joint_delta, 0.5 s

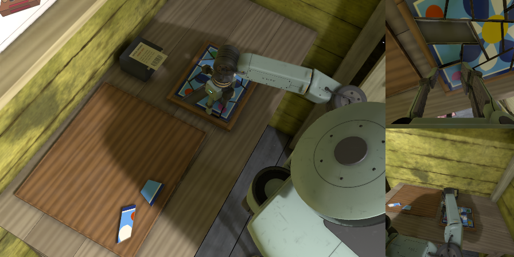R joints 91 107 -81 119 -71 90 35, 584 -195 53, -1 0 -100, -10 -100 0, 49. Torso joints 563. Base. Camera 172 477 1267, 29 -39 -87, -70 -71 9

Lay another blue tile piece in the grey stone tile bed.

R500495491504491494501495 B500500500
